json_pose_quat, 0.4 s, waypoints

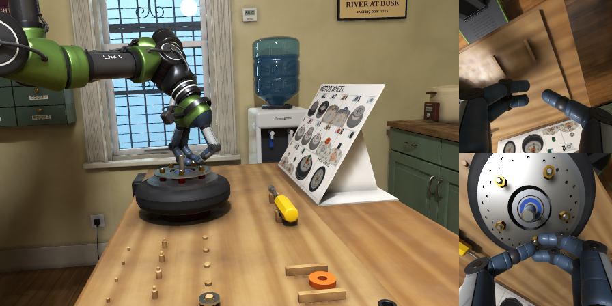R 474 28 106, 0 0 -100, -78 63 0, 0, tips 0 -8 127, 12 12 131, -12 1 127. L 444 360 168, 0 0 -100, 49 87 0, 16, tips 0 17 129, 12 -16 131, -12 -16 131. Base. Camera 486 -800 284, 7 98 -18, 100 -8 -4
{"right": {"position": [0.474, 0.028, 0.106], "rotation": [0.000, -0.430, 0.903, 0.000], "gripper": 0.000, "thumb": [0.000, -0.008, 0.127], "index": [0.012, 0.012, 0.131], "middle": [-0.012, 0.001, 0.127]}, "left": {"position": [0.444, 0.360, 0.168], "rotation": [0.000, -0.256, -0.967, 0.002], "gripper": 0.016, "thumb": [0.000, 0.017, 0.129], "index": [0.012, -0.016, 0.131], "middle": [-0.012, -0.016, 0.131]}, "base": [0.000, 0.000, 0.000]}

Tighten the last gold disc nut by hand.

{"right": {"position": [0.473, 0.027, 0.108], "gripper": 0.015, "thumb": [0.000, -0.018, 0.129], "index": [0.012, 0.016, 0.131], "middle": [-0.012, 0.014, 0.130]}, "left": {"middle": [-0.012, -0.015, 0.131]}}
